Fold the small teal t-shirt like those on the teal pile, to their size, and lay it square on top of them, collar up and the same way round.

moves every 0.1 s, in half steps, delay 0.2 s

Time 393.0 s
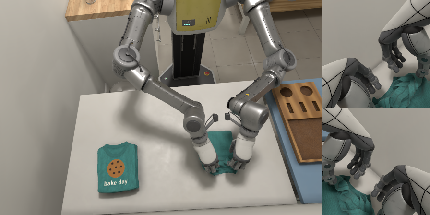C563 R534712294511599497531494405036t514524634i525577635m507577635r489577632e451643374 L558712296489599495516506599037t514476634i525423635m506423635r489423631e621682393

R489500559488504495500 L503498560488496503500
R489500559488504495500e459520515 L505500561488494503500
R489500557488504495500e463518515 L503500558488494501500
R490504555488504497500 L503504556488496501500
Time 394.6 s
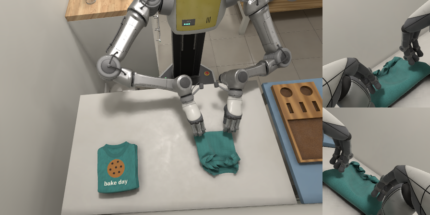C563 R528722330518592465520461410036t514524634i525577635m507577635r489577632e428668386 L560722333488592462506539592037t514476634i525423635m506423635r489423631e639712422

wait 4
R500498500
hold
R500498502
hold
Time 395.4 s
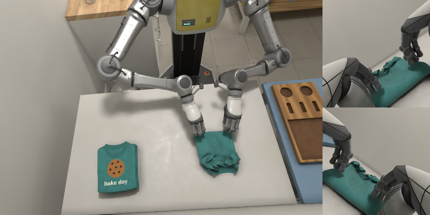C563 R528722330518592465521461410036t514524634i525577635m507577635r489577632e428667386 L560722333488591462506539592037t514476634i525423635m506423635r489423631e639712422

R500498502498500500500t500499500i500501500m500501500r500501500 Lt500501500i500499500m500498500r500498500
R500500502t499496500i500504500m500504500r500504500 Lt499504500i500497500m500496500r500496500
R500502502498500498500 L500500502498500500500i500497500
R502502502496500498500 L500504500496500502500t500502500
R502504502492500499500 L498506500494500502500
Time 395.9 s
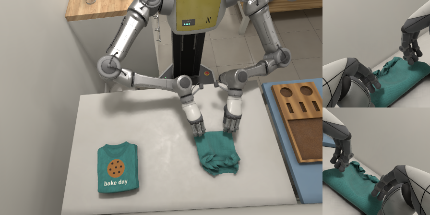C563 R528722330519591464520460410043t514521634i525580635m507580635r489581632e427668386 L560722333488591461506540592043t514479634i525420635m506420635r489419631e639712422

R502506500490500499500 L498506500492500501500
R502508500490500497500 L498508498490500501500
R502508498490500497500 L500510496490500501500
R502510496490500497500e504516502 L500510496490498499500
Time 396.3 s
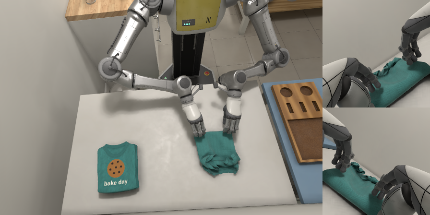C563 R528724330520589458520455413044t514521634i525581635m507581635r489581632e428672387 L559724332487589456505545589044t514479634i525420635m506419635r489419631e638715425

R502510494490500497500 L500508494490500499500
R501508492490500497500 L501508492490500501500
R501508492490500497500 L501508492490500501500
R501508490490500497500 L501508490490500501500
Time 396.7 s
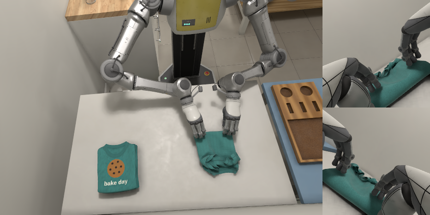C563 R529726328521585452519448417044t514521634i525581635m507581635r489581632e428676388 L559726330487585450505551586044t514479634i525420635m506419635r489419631e637718428

R501506486492500497500 L501506486e496502500
R501504482 L501504484496500500500e496496494
R502502480498500500500 L504502480e497496490
R502500480 L504500480e495496488
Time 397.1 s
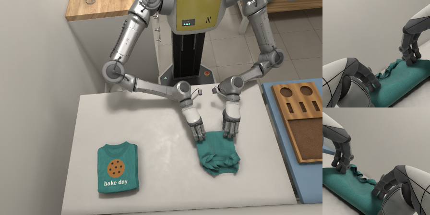C563 R529727324523582447518443419044t514521634i525581635m507581635r489581632e429679389 L560728327487583445505556583044t514479634i525420635m506419635r489419631e636719428

R501500484 L501498484e495496490
R501500488t500499500 L501498488e495496494
Lt500501500e498498496
hold
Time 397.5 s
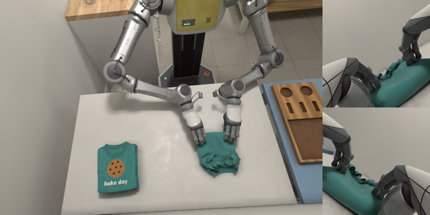C563 R529728321522582447518443420043t514522634i525581635m507581635r489581632e430679388 L560728323487583445505556583043t514479634i525420635m506419635r489419631e635718426

Rt500498500
Lt500501501
hold
Rt500498500
Rt500499500i500499500m500499500r500499500 Lt500499500i500501500m500501500
Rt500501500r500496500 L500502500498500500500t500497500r500504500
R502500500t501514498i499492499m500496499r500494500 L500502502t501487498i500507499m500503499r500506500
R502502500t503529492i499484496m499492497 L500502502t502474493i499515497m500508498r500506500
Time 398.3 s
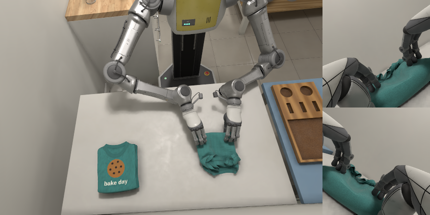C563 R529728320522582447518443420042t514522634i525580635m507580635r489581632e430679388 L560728323487582445505556583042t514478634i525420635m506420635r489419631e635718426

R502502502t505541484i498476493m499486496r500496500 L500502502t504462485i498522494m500513497r500505500
R500500504t503533484i498479493m500487496r500495500 L500502504t504466484i498521493m500513496r500505500
R500500504t501522489i498483494m500490498r500494500 L500502504t501479490m500510498r500505500
R500502504t501522490i499482494m500491499r500494500 L500502504t501480491i499516495r500505500
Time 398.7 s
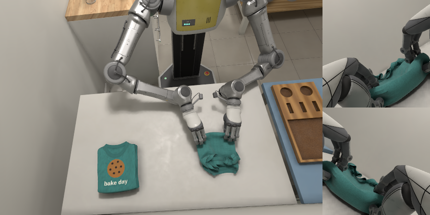C563 R529728320522582447518443420007t518546628i524567633m506572633r489575632e431679388 L560728322487582445505556582007t518454629i524434633m506428633r489426631e635718427

Rt501522489i499481493m500491498r500495500 L500502504t501480490i499517494m499508498r500504500
R500502504t502524488i498479493m500490497r500496500 L500502504t502478488i498520493m499509497r500504500
R500502504t502523488m499489497r500496500 L500502502t502478489i498519493r500504500
R500502504t503527485i498477491m499488496 L500502502t502474486i498522492m500510497
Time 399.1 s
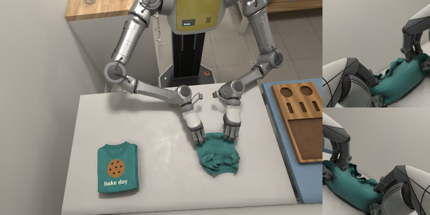C563 R529729320522582447518443420004t518547629i524567634m507568634r489567632e431680388 L560729323487582444505557582003t519452629i524433634m506433633r489432631e635719428

R500502502t503527486i499477491r500497500 L500502504t503473485i498523491m500510496r500502500
Rt502526487i499478492m500489496r500497499 Lt503473485m500511496r500502500
Rt502524488i498479492m500490496 Lt502475487i499522491r500502500
Rt503528485i496476490m500487495r500497499 Lt503472485i500524491
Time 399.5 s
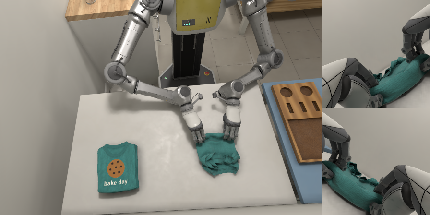C563 R529730321522582447518443420003t518547630i525566635m506566634r489564632e431681389 L560730323487582444505557582003t519452630i522433634m506434634r489435631e634719428

R502500502t503530484i496475490r500497500 Lt503471484i500525490m500511496r500502500
Rt504531483i498474489m500487495 L500502502t503471483i499526489m500512495
R500500502t504532482r500498500 Lt503470483m500513495r500503500
Rt504533481i498473488m499486494r500497499 L500500502t503470483i498527489
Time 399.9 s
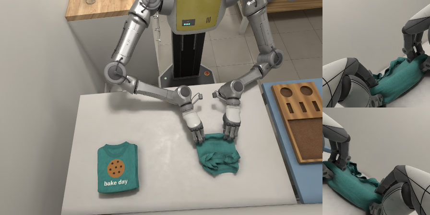C563 R529730321523582447518443420003t518546631i520566635m506565635r489562632e431681389 L560730323487582444505557582002t519452630i524433635m506434635r489437632e634719428

Rt504534481i491477490m499484494r500496499 Lt503470482
Rt504534480m499484493 Lt503470482
Rt504534480i495474488 Lt504468481i490524490m499516493r500503499
Rt504534480 Lt504467481i488522490r500504499
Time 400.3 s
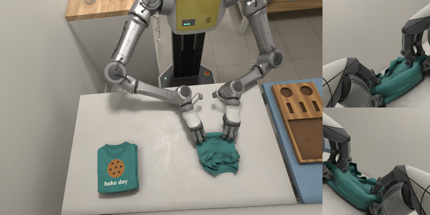C563 R529730321523582447518443420002t518547631i526564635m507565635r489560632e431681389 L560730324487582444505557582002t518452630i531436635m507433636r489438632e634719428

Rt504534480 Lt504467481i490524489
Rt504535480r500498500 Lt504468481i496527488
Rt504535480 Lt504468481i502528488
Rt504535479i500473487 Lt504468481
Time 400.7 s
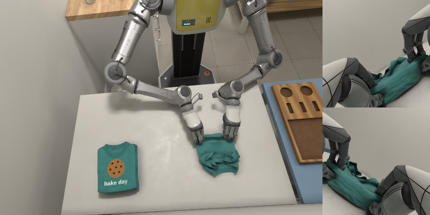C563 R529730321522582447518443420002t518546631i521564636m507564635r489559632e431681389 L560730324487582444505557582001t519452631i519434635m507435635r489440632e634719428

Rt504535479m499485493 Lt504468481m499515493
Rt504535479r500498499 Lt504468481r500502499
Rt504535479 Lt504468481
R500498502t504535479m498484493 L500498500t504468481
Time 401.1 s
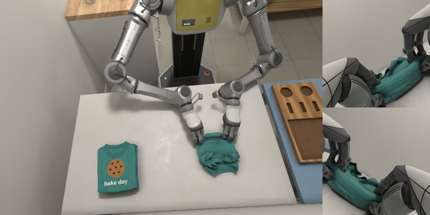C563 R529730321522582447518443420002t518547631i523564636m507564636r489559632e431681389 L560730323487582444505557582001t519452631i527434636m507435635r489440632e634720428

R500492502502500500500t504535479 L500492500t504468481
R500486500504500502500t504535480 L500484500t504468481
R500478498504500502500t504535479e503476490 L500476498502500500500t504468481
R500470498504500500500t505535479i497473487e501468488 L500468498506500500500t504467481
R500460496506500500500t505535479e501466488 L500462498506500500500t504467481
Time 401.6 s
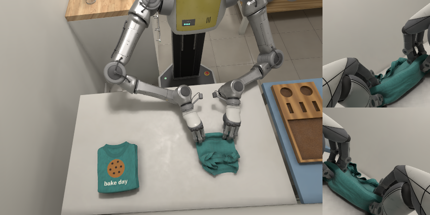C563 R529728321522583449518445419001t518546632i523564636m506564636r489559632e430678388 L560728323487582445505556583001t518452631i527434636m507435635r489440632e635718427

R500458496508500503500t505536479r500498500e501464488 L502458496506500498500t504467481
R500456494508500503500t505536479i494474488 L502454494508500499500t504467480
R502456494510500503500t505536479m500484492 L501454492510500499500t504467480m498516493e507460462
R501458492510500503500t505536479r500498499 L501456490510500499500t504467480e505458462
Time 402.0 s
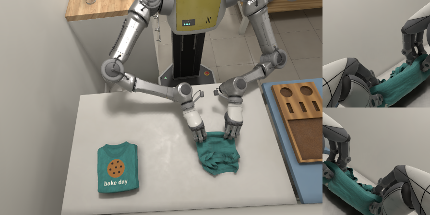C563 R529721320521586453519449416001t518546632i527563635m506564636r489558632e430670385 L560720322487585449505552585001t518452631i527434636m507434636r489440632e636712421

R501458490510500503500t505537478 L501460488510500499500t504467480m499516493
R501460488512500503500t505537478i494474487 L501460488512500499500t504467480r500502500
R501462488512500503500t505537478 L501462488512500499500t504467480
R501462488512500503500t505537478 L501462488512500501500t504467480
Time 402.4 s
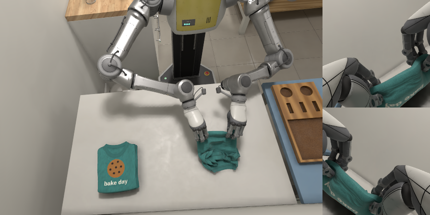C563 R530712317519589459520456412001t518546632i527563636m506564636r488557632e430660383 L560712320488589456505545589001t518452631i527434636m506435636r489440632e637704413

R501462488512500503500t505537478i495473487m500484492e513452489 L501462488512500501500t504467480
R503462488512500503500t505537478e515452489 L501464488512500499500t504466480i494528487
R503464486512500503500t505537478e513456491 L501464488512500499500t504466480e495478482
R501464486512500503500t505537478 L503464486512500499500t504466480e494460469
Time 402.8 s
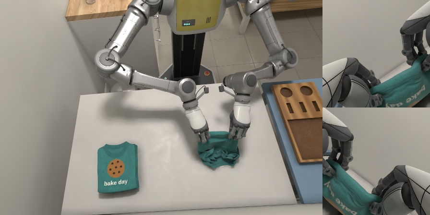C563 R530704314518593468520465409001t518546632i525563636m507564636r488557632e432650381 L560704317488593465505536593001t518452631i527434636m506435636r489441632e636696407

R501462488510500503500t505537478 L501464486512500499500t504466480
R501462488510500503500t505537478 L501462488512500499500t504466480
R501464486512500503500t505537478 L501462488512500499500t504466480
R501464486512500503500t505537478 L501462486512500499500t504466480i495529487
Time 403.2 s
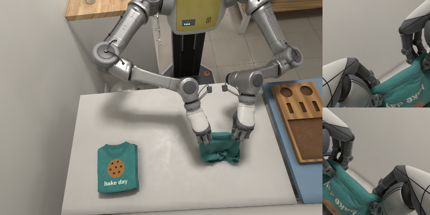C563 R530697312516596476521473406001t518546632i525563636m507564636r488557632e434641380 L561697314488596473505527596001t518452631i526434636m506435636r489441632e634688401

R503464486512500503500t505537478 L501464486512500499500t504466480
R503464484512500505500t505537478 L501464484512500499500t504466479r500502499
R501462486512500505500t505537478 L501462486512500499500t504465479m500516493
R501462490512500503500t505537478e524458498 L501462488512500499500t504465479
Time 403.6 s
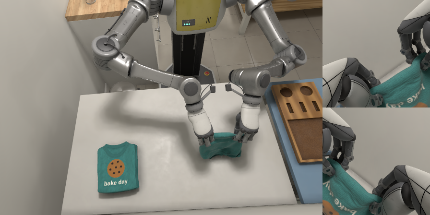C563 R530690308514598486522483404001t518546632i525563636m507564636r488557632e438633379 L561690311489598483506518598001t518452631i526434636m506435636r489441632e631679395

R501460492512500503500t505537478e524462498 L501462492510500499500t504465479
R500458494510500503500t505537478e522470498 L500458494510500499500t504465479
R500458498508500503500t505537478e518474499 L500456498508500501500t505465479
R500454502506500502500t505537478e516474501 L500454504506500500500t505465479
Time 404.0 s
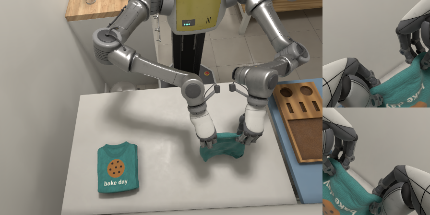C563 R531682306511599495522492403001t518546632i525563636m507564636r488557632e442624380 L561682308490599492506509599001t518452632i526435636m507435636r489442632e628671391

R499452508506500502500t505537478e514472503 L501452508506500498500t505465479
R499452512506502502500t505537478 L501450512506500498500t505465479
R499454514504502500500t505537478 L499454512504500500500t505465479
R499460514504500500500t505537478 L499460512504500500500t505465479
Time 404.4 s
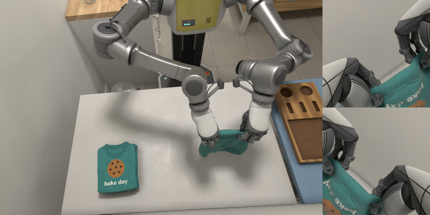C563 R530672306510600500522498403001t518546632i525563636m507564636r488557632e444618381 L561672309490599498506503600001t518452632i526435636m507435636r489442632e626663389

R499468510t505537478 L499470512t505465479
R499478508502500502500t505537478 L499478510t505465479
R500486506t505537478 L500486506502500500500t505465479
Rt505537478 L500492504t505465479
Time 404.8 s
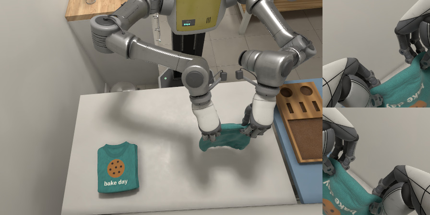C563 R530665308510600502522500402001t518546632i525563636m507564636r488557632e444614382 L561665311490599500506501600001t518452632i526435636m507435636r489442632e626659388

Rt505537478 Lt505465479
R500498504t505537478 Lt505465479
Rt505537478 Lt505465479
Rt505537478 Lt505465479
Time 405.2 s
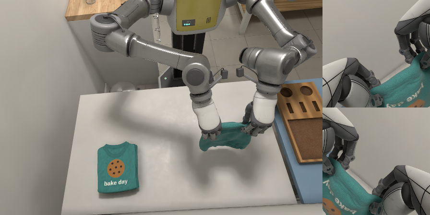C563 R530664309509600502522500402001t518546632i525563636m507564636r488557632e444614382 L561664311490599501506500600001t518452632i526435636m507435636r489442632e625659388

Rt505537478 Lt505465479
Rt505537478 Lt505465479
Rt505537478 Lt505465479
Rt505537478 Lt505465479
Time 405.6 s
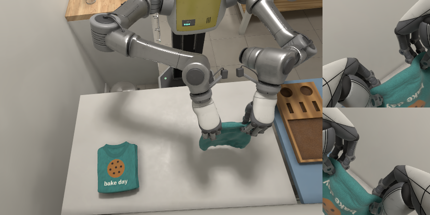C563 R530664309509600502522500402001t518546632i525563636m507564636r488557632e444614382 L561664311490599501506500600001t518452632i526435636m507435636r489442632e625659388

Rt505537478 Lt505465479
Rt505537478 Lt505465479
Rt505537478 Lt505465479
Rt505537478 Lt505465479
Rt505537478 Lt505465479
R498498504t505537478 Lt505465479
R494498505t505537478 L496498506t505465479
R487496507500498500500t505537478 L487496511500498500500t505465479
R481496511t505537478 L479496514500496500500t505465479
R473496516500496498500t505537478 L470496520t505465479
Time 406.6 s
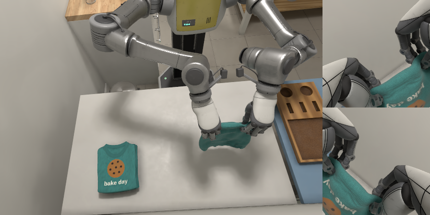C563 R529664309509600502522500402001t518546632i525563636m507564636r488557632e442614383 L560664312490599501505500600001t518452632i526435636m507435636r489442632e625659387

R464496519500494498500t505537478 L462496525500496500500t505465479e481496492
R458496523500494500500t505537478 L456494529500494500500t505465479
R454496524502494500500t505537478 L453494530500494500500t505465479
R454496524502494500500t505537478e460496523 L453496530500494500500t505465479
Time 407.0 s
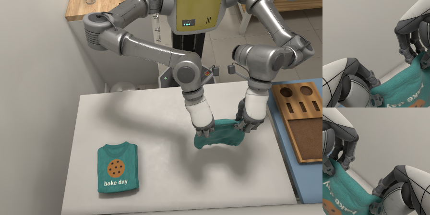C563 R523663312510599502525500403001t518546632i525563636m507564636r488557632e434614386 L553663316490599500502500600001t518452632i527435636m507435636r489442632e621658386

R454496524500492500500t505537478 L451496532500494500500t505465479
R454494524500492500500t505537478 L451496532500492500500t505465479e467490489
R454494524500494500500t505537478 L451494532500494500500t505465479e475474490
R454494524500494500500t505537478 L453494532500494500500t505465479e483466493
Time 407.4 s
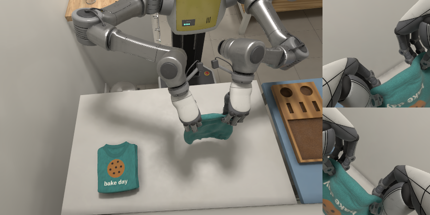C563 R514663317510599503530500405001t518546632i525563636m507564636r488557632e427613391 L544663321490599499498500600001t518452632i527435636m507435636r489442632e616658385

R454496524502492500500t505537478 L453494532500494500500t505465479e483456493
R454496524502492500500t505537478 L453496532502494500500t505465479e483448493
R456496525500494500500t505537478 L453494530502494500500t505465479e479454492
R456494525500494500500t505537478 L453494530500494500500t505465479e474454496
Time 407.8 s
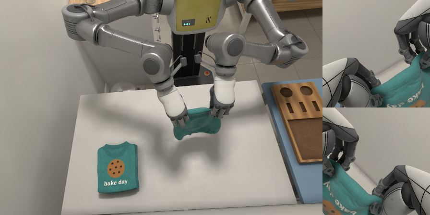C563 R503662322510599504535500406001t518546632i525563636m507564636r488557632e417613398 L533662328490600499492501600001t518452632i527435636m507435636r489442632e611651383

R454494524502492502500t505537478e470500530 L453494532500494500500t505465479e470458496
R454494524502492502500t505537478 L455494533500492500500t505465479e470456498
R456494525500494500500t505537478 L453494532500492502500t505465479e466454499
R456496525500494500500t505537478 L453498532502494500500t505465479e466454501
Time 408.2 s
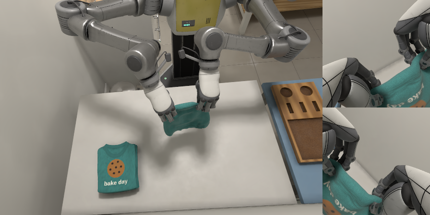C563 R491661327509599504540500409001t518546632i525563636m507564636r488557632e407613407 L521661335491600498487500599001t518452632i527435636m507435636r489442632e604637382

R456494525500494500500t505537478 L453494532502494500500t505465479e460458501
R456494525500492500500t505537478 L453494532500494500500t505465479e458458503
R456496523500492500500t505537478 L455496531500494500500t505465479e459462505
R460496521502494500500t505537478 L460494527500494502500t505465479e459474505
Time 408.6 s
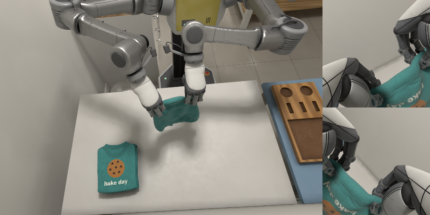C563 R481661332509599504545500411001t518546632i525563636m507564636r488557631e400613416 L510661342491600498481500598001t518452632i527435636m507435636r489442632e596627382

R468496518502496500500t505537478 L468494523t505465479e464484503
R477496514500496500500t505537478 L476496518500496500500t505465479e472482504
R485496511t505537478 L485496513t505465479e479474506
R491496509500498502500t505537478 L491498511t505465479e488480505
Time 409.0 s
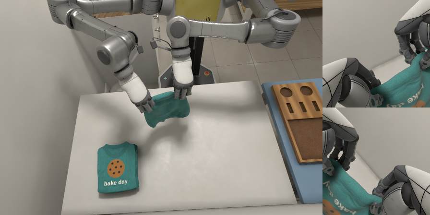C563 R473661336510599505548500413001t518546632i525563636m507564636r488557631e396614423 L501660347491600498478500597001t518452632i527435636m507435636r489442632e588622383

Rt505537478 Lt505465479
Rt505537478 Lt505465479
Rt505537478 L502498502t505465479
Rt505537478 Lt505465479
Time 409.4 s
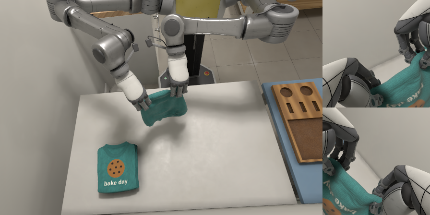C563 R471660337509599505550500413001t518546632i525563636m507564636r488557631e395614424 L499660348491600498477500597001t518452632i527435636m507435636r489442632e587619384

Rt505537478 Lt505465479
Rt505537478 Lt505465479
Rt505537478 Lt505465479
Rt505537478 L504496502t505465479
Rt505537478 Lt505465479
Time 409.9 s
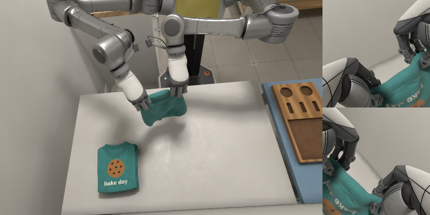C563 R471660337509599505550500413001t518546632i525563636m507564636r488557631e395614424 L499660348491600498477500597001t518452632i527435636m507435636r489442632e587619384

R504496504t505537478 Lt505465479
Rt505537478 Lt505465479
Rt505537478 Lt505465479
R502498502t505537478 Lt505465479
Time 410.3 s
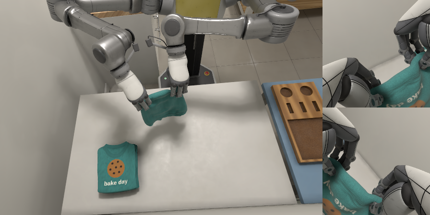C563 R471660338509599505550500413001t518546632i525563636m507564636r488557631e395613424 L499660348491600498477500597001t518452632i527435636m507435636r489442632e587619384

Rt505537478 Lt505465479
Rt505537478 Lt505465479
Rt505537478 Lt505465479
Rt505537478 Lt505465479
Rt505537478 Lt505465479
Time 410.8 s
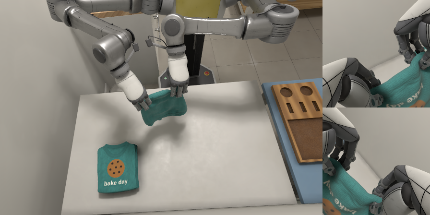C563 R471660337509599505550500413001t518546632i525563636m507564636r488557631e395614424 L499660348491600498477500597001t518452632i527435636m507435636r489442632e587619384

Rt505537478 Lt505465479
Rt505537478 Lt505465479 B504498496
Rt505537478 Lt505465479 B513495486
Rt505537478 L500500500500498500500t505465479 B524491475
Rt505537478 Lt505465479 B534487466
Rt505537478 Lt505465479 B541484459
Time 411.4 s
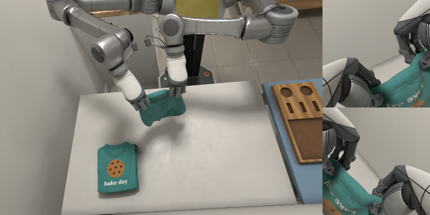C563 R466659336509600504547500412001t518546632i525563636m507564636r488557631e391614424 L494659346490600497480500598001t518452632i527435636m507435636r489442632e581619376

Rt505537478 Lt505465479 B545482454
Rt505537478 Lt505465479 B546481453
Rt505537478 Lt505465479 B545482454
Rt505537478 Lt505465479 B540484458
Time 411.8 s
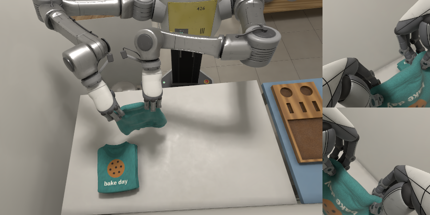C563 R439661326510599504535500406001t518546632i525563636m507564636r488557631e376614424 L468661332491600499491500600001t518452632i527435636m507435636r489442632e557619351

R505496505500500500500t505537478 Lt505465479 B534486465
Rt505537478 Lt505465479 B525490474
Rt505537478 Lt505465479 B515494484
Rt505537478 Lt505465479
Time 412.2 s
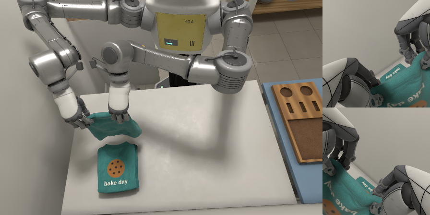C563 R413661321510599503524500403001t518546632i525563636m507564636r488557631e364613426 L444660324491600500503500600001t518452632i527435636m507435636r489442632e537619334

Rt505537478 Lt505465479
Rt505537478 Lt505465479
Rt505537478 Lt505465479
Rt505537478 Lt505465479
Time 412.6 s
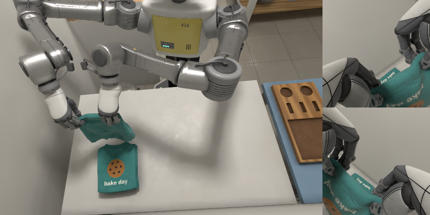C563 R410660322510599502522500403001t518546632i525563636m507564636r488557631e363613426 L441660324490600500505500600001t518452632i527435636m507435636r489442632e535619332

Rt505537478 Lt505465479
Rt505537478 Lt505465479
Rt505537478 Lt505465479
Rt505537478 Lt505465479
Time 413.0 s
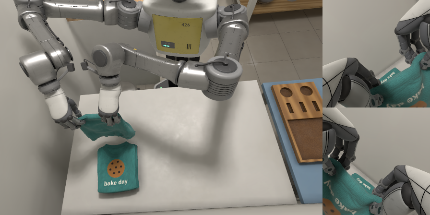C563 R410661321510599503522500403001t518546632i525563636m507564636r488557631e363614426 L440660323491600500505500600001t518452632i527435636m507435636r489442632e535619332

Rt505537478 Lt505465479
Rt505537478 Lt505465479
Rt505537478 Lt505465479
Rt505537478 Lt505465479
